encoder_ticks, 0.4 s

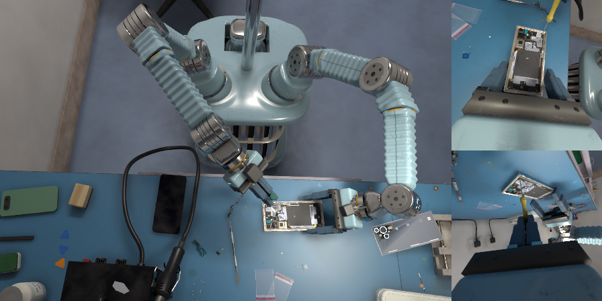R joints -3 18 28 93 0 29 -30, 576 36 99, 52 65 -55, -78 63 0, 8. L joints 13 32 18 65 19 81 92, 601 157 23, 4 -74 -67, -100 -6 0, 77. Torso joints 245. Camera 754 -78 930, -34 0 -94, -3 100 1
2008,2249,2364,3109,2044,2382,1703,8,2196,2417,2249,2782,2261,2969,3097,77,245

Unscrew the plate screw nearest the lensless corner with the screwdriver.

2121,2332,2479,3011,2138,2532,1473,0,2195,2418,2250,2781,2261,2971,3097,67,244
